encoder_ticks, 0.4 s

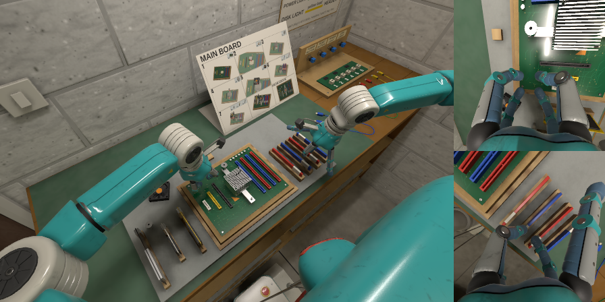R joints 49 81 -54 135 -106 72 -25, 369 -285 959, 24 14 -96, 6 -99 -13, 13, tips 0 -14 123, 95 0 110, 0 13 123, -90 0 114. L joints 79 32 -71 93 -103 76 -57, 487 31 965, 17 -20 -96, -68 -73 3, 29, tips 0 21 123, 21 0 123, 0 -21 123, -21 0 123. Torso joints 478. Base. Camera 158 162 1521, 51 -35 -79, -58 -81 -2
2609,2967,1438,3587,842,2864,1763,13,0,-14,123,95,0,110,0,13,123,-90,0,114,2951,2417,1237,3105,876,2909,1402,29,0,21,123,21,0,123,0,-21,123,-21,0,123,478,0,0,2048

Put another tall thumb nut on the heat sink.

2608,2967,1437,3587,841,2864,1763,13,0,-13,123,97,0,108,0,13,123,-95,0,110,2902,2468,1270,3198,784,2946,1838,29,0,22,123,21,0,123,0,-21,123,-22,0,123,479,0,0,2048
